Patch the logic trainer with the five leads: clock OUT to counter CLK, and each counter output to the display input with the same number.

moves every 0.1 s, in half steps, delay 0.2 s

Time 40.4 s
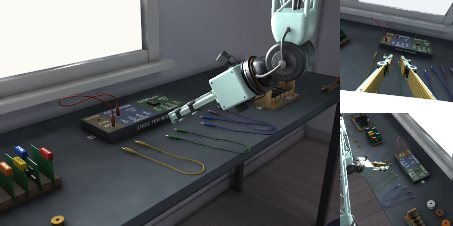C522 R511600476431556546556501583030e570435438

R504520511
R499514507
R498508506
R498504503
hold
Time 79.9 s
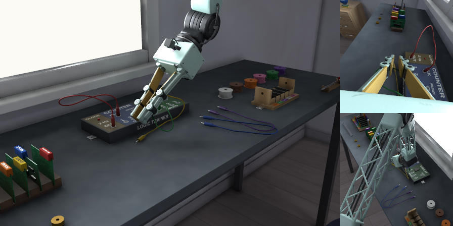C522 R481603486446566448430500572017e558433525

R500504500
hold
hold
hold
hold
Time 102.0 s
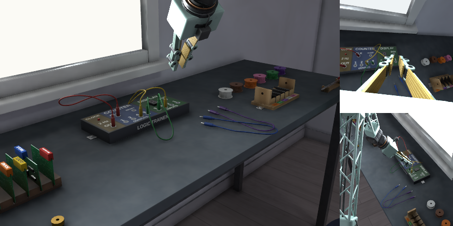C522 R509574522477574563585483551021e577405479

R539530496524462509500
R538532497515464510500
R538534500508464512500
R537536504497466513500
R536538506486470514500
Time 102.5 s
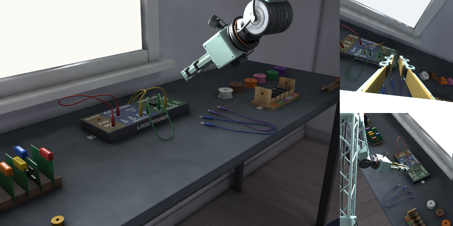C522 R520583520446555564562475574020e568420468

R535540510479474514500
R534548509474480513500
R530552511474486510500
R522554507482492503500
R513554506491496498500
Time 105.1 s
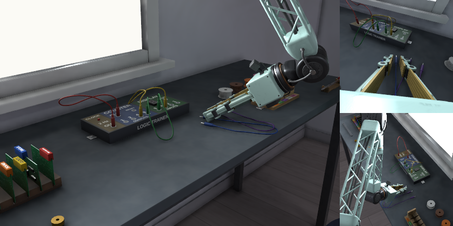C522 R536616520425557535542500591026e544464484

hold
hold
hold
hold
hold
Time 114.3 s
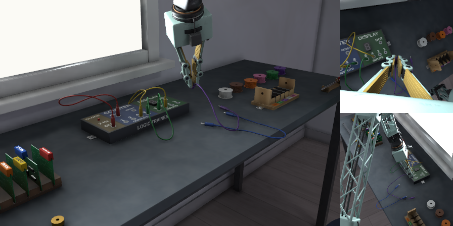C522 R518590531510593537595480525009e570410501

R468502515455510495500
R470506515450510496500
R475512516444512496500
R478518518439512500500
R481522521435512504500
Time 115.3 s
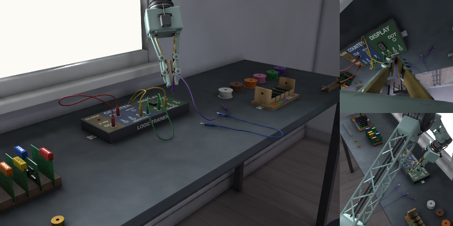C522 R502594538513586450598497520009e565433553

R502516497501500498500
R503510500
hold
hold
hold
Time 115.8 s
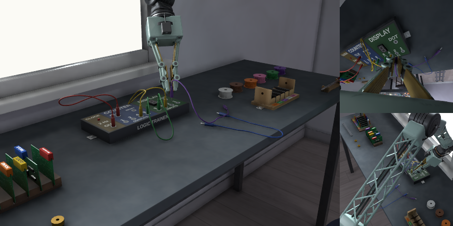C522 R502599538511582444598499518009e563439558

hold
R501508498
R500514497
R500516497
R500512500
R500510500
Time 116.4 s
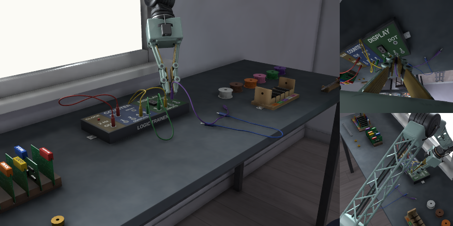C522 R502601538511582444598499518009e562441558

R500508500
R500506500
hold
hold
hold
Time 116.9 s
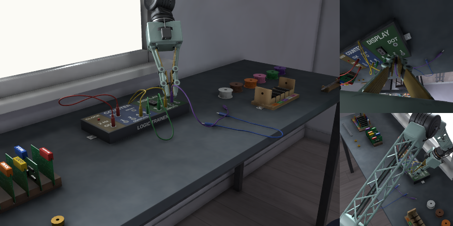C522 R502603538511582444598499518009e561443558

R501508498
R501516498
R500520500
R500520500
R501522498
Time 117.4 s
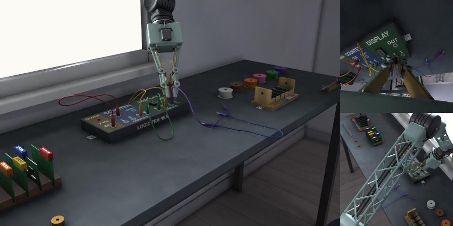C522 R502605538511582443598499518009e561444558

R501522498
hold
R501520498
hold
hold
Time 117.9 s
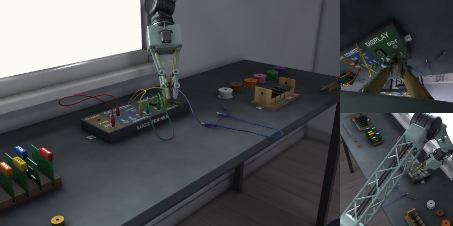C522 R502606538511581442598500518009e561445559

R501512498
R501504498
R501500498
R501496498
hold
R500496500
hold
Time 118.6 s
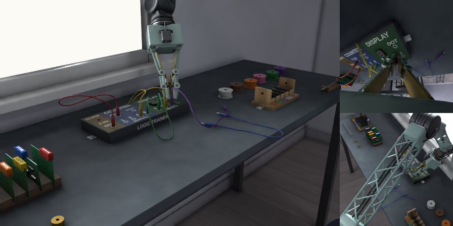C522 R502606538511582444598499518009e561443558

hold
R500500500500500500500
hold
hold
hold
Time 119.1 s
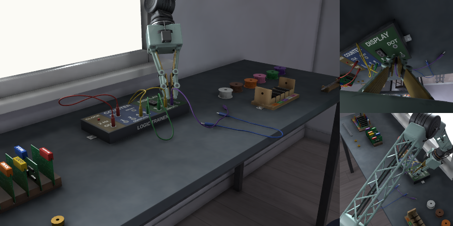C522 R502606538511583445598499518009e561444558

R500500500500500500511
hold
hold
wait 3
R502480501499500502509
R502460501
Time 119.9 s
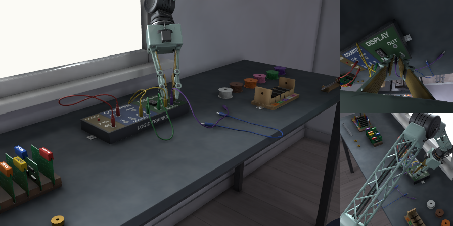C522 R502606538511583445598499518021e561444558

R503440500500500503500
R504434498506500502500
R510432497517500498500
R513434493532502492500
R520440488546504488500
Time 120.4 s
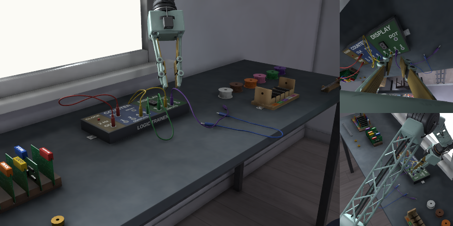C522 R503593538509584447598501518030e565434556

R528446487556506488500
R536458487559508491500
R540466486556508494500
R545476485553506494500
R550482486551506494500
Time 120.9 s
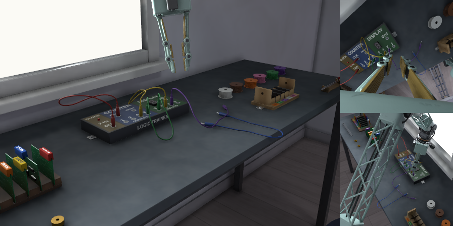C522 R510579535513598486599488508030e575410533

R555492485551506497500
R561498487550504499500
R561508487548502500500
R563514489548500500500
R563520492547496502500
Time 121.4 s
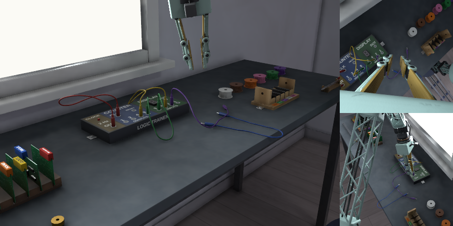C522 R525576531515595527599486495030e580399509

R562526493549494503500
R556532494551490507500
R549538496549486509500
R546542501547480512500
R542548502546476513500
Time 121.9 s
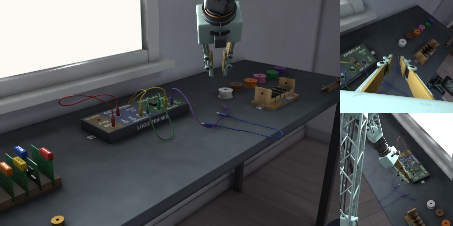C522 R541582529508576565600494496030e576405484

R535554505538474513500
R528560507530476511500
R518562512521484506500
R511564512513494500500
R505556509505500497500
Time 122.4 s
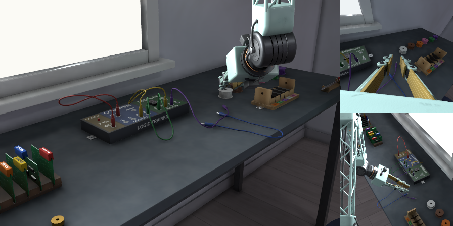C522 R551598531484549586598503517030e560438457

R501544508501502496500
R499528504
R500516503
R500506500
R500502500
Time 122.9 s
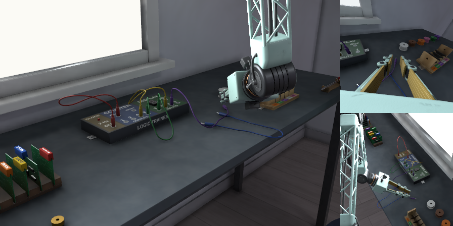C522 R552608533485546587599500516030e555451456

hold
hold
hold
R497510510
R494520521500502500500
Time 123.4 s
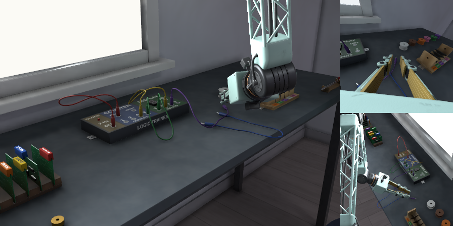C522 R552608533485547587599500517030e555451456

R492530529500506500500
R495532532500506500500
R496528527
R496520517
R499510507
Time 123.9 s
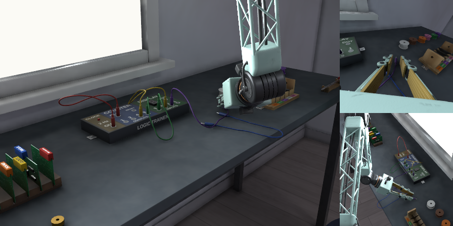C522 R550615539489547588599500513030e551457462

hold
hold
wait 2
R502502501500500500470
hold
hold
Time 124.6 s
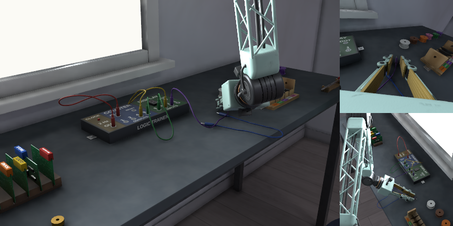C522 R550617541488547588599500513029e550459464

hold
hold
hold
hold
hold
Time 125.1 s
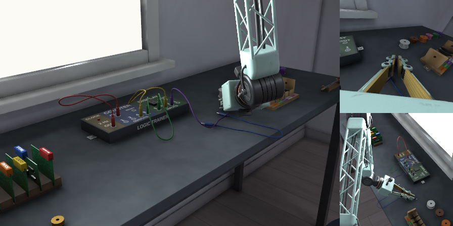C522 R550617541488547588599500513009e549460464

R498492499
R500484497
R497470495495504496500
R488458493489510491500
R477446487481516482500
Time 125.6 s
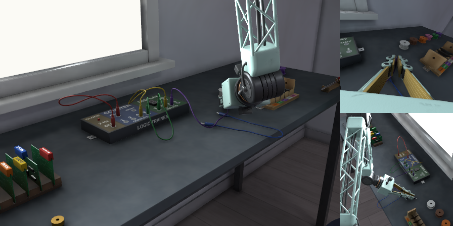C522 R550614540488547587599500513009e550458464

R465440480472518478500
R451440471466516478500
R443440465463510478500
R432442456464502481500
R425440450463498486500
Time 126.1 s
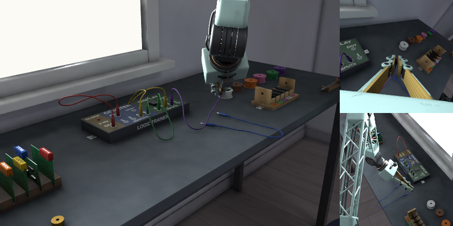C522 R542599535508565575599485502009e559432475

R417442444462494487500
R409446440462490487500
R402452440459486488500
R397458440459484488500
R398464444458482489500
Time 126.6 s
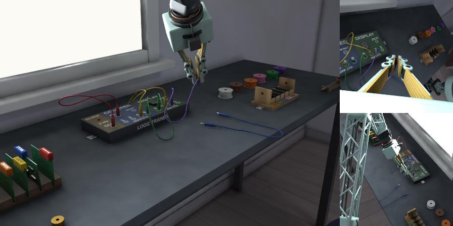C522 R517583519517586548594472517009e569413487

R399472447455480489500
R403480455452480490500
R407490466449478490500
R415500475446478490500
R422512486442478492500
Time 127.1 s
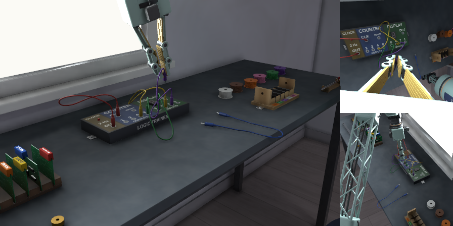C522 R493575507523596518586472542009e566417495

R431524496438476494500
R441538504440478495500
R453554508450484498500
R465566508464490500500
R478570508482496501500
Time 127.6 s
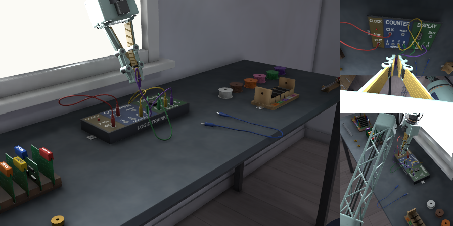C522 R474581505531592477572493569009e552441514

R487568507494500501500
R495558503
R499540502500502500500
R499522502
R499510502
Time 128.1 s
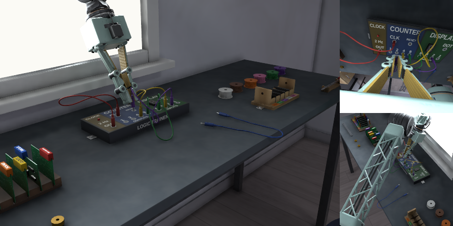C522 R470597506533588467570501572009e544464522

hold
hold
hold
hold
hold
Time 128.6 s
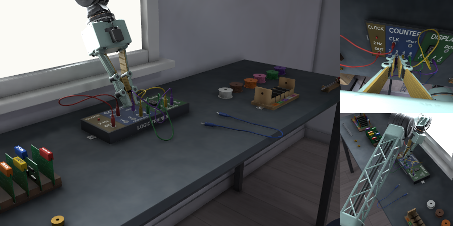C522 R470599507533588467570501571009e544466522

hold
hold
hold
hold
hold
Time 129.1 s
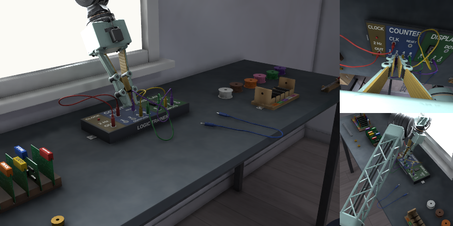C522 R470599507533588467570501571009e544466522

hold
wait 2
R500506497
R500512497
R498516499
R500514500
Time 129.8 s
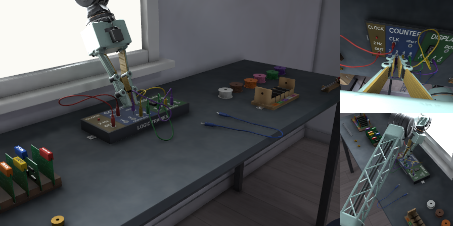C522 R470600506533588467570501571009e544466522

R500512500
R500510500
R500506500
hold
hold
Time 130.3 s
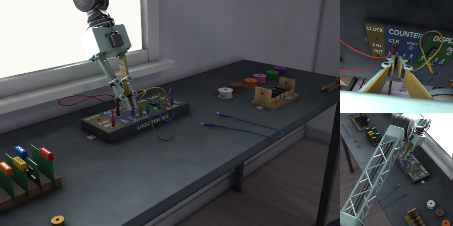C522 R469603506533588467570501571009e543469522

hold
hold
hold
R500508500
R500514500
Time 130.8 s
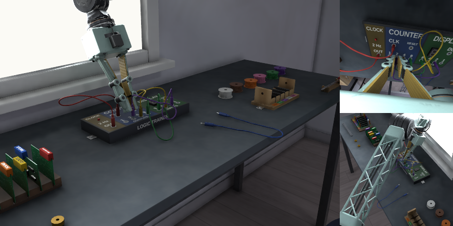C522 R469603506533588467570501571009e543469522

R500520500
R500522500
R500522500
R500524500
R500524500
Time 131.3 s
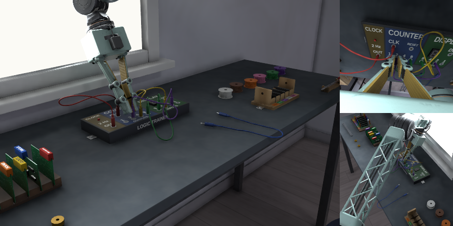C522 R470605506534588466570501571009e542471523

R500524500
hold
R500524500
hold
hold
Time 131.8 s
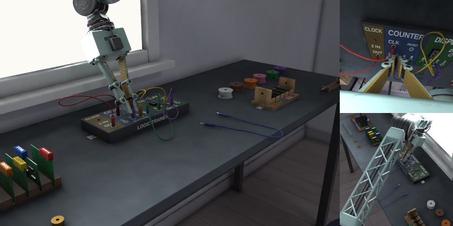C522 R470605506534588466570501571009e542472523

R500526500
R500528500
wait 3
R500526500
R500528500
hold
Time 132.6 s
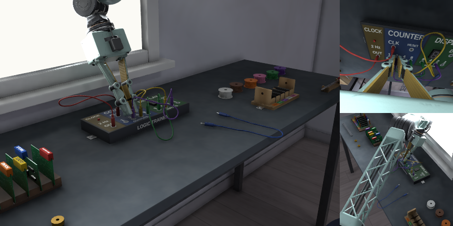C522 R470606506534588466570501571009e542473523

hold
hold
R500508500503500502511
R500490500
R500486500
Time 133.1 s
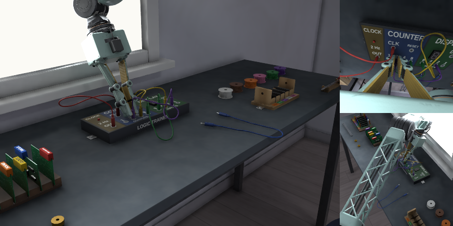C522 R470607506534588466570501571009e542473523

hold
hold
hold
hold
hold
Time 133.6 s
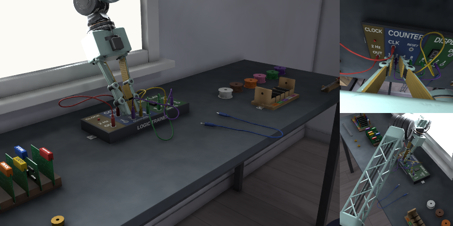C522 R470605506533588467570501571020e542470522

R500492500
R500484500
R500482500
R500486500
R500492500500500500500
hold
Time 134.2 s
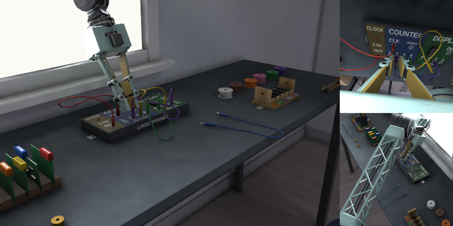C522 R469602506533588467570501571020e543468522

hold
hold
R500500500500500500479
hold
hold
hold
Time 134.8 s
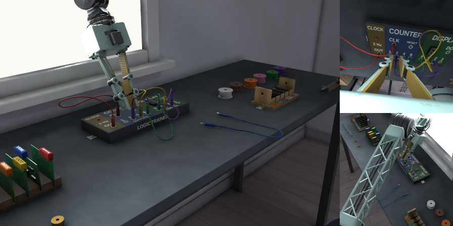C522 R469601506533588467570501571020e543467522

hold
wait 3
R500506500
R500514500
R500518500
R500524500
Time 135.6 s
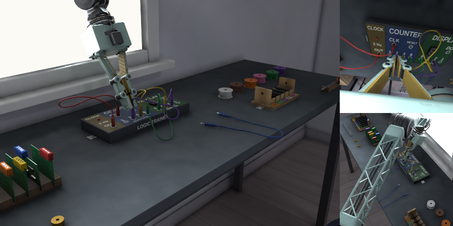C522 R470601506533588467570501571004e543467522

R501526498
R500526500
hold
hold
R501516498
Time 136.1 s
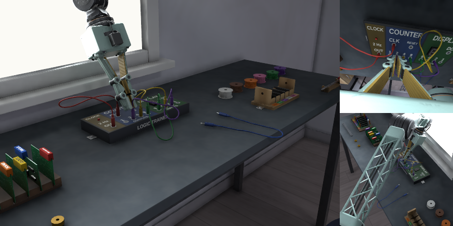C522 R469602506534588466570501571004e542470523

R501506498
R501500498
R500496500
hold
hold
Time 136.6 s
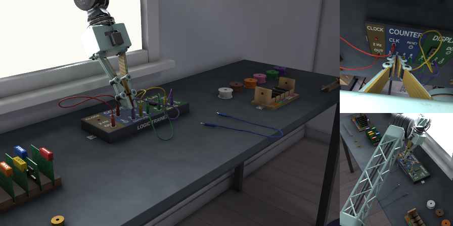C522 R470602506533588467570501571004e543468522

R500496500
R500494500
R500492500
hold
hold
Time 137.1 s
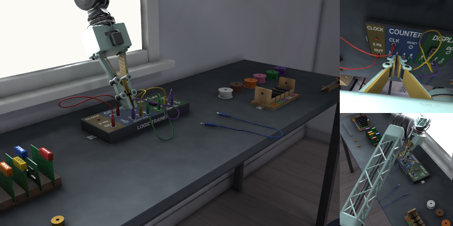C522 R470602506532589467570501571004e543467522

R500500500500500500500
hold
hold
hold
R500500500500500500511
